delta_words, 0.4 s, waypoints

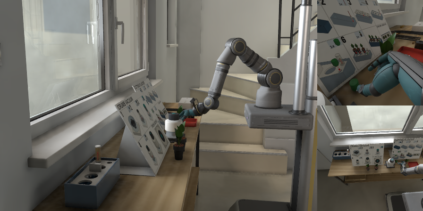R 103 420 1830, -75 65 -15, -20 0 98, 26, tips 13 13 104, 12 66 105, 5 37 62. Base. Camera 487, 0 18 98, 100 0 0

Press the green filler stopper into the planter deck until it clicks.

R left 2 down 6 near 1 tipaway 0 close 1t500499500i500501500m500500499 B500500500
